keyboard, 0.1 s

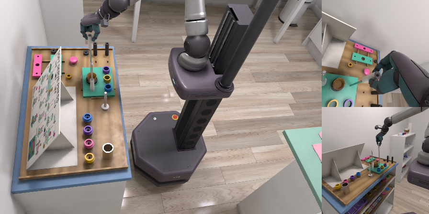R -170 861 982, -2 100 0, -99 -2 16, 6, tips 15 32 124, 16 60 125, 7 45 63, -10 43 56, -22 42 50. Base. Camera 1116, 14 79 59, 98 -17 0

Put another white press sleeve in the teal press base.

> f9 k4 j1 x6 index 0 2 1
